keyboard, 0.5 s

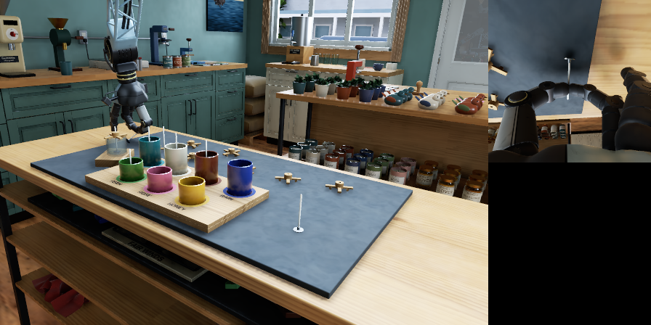R -353 320 1237, 7 98 18, -77 -6 64, 0, tips 0 -13 158, 30 99 174, 0 7 160, -30 100 174. Camera 365, 1 32 95, 100 -3 0

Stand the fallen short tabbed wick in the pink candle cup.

> a3 r5 s4 i7 l6 thumb 0 1 -1 index 0 -4 2 middle 0 -1 0 ring 0 -3 1
